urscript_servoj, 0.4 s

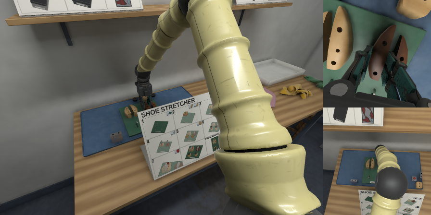R joints 131 17 5 91 -22 -42 13, 812 -340 55, -1 0 -100, -10 -99 0, 30. Torso joints 579. Base. Head -31 39. Camera 123 -44 638, 66 -40 -63, -51 -86 0
servoj([2.2806, 0.2898, 0.0787, 1.5873, -0.3825, -0.7280, 0.2269])
rq_move(187)
set_torso([0.579])
set_base([0.000, 0.000, 0.0000])
set_head([-0.5397, 0.6860])

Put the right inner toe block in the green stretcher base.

servoj([2.2786, 0.2905, 0.0789, 1.5862, -0.3827, -0.7273, 0.2264])
rq_move(152)
set_base([0.000, 0.000, -0.0001])
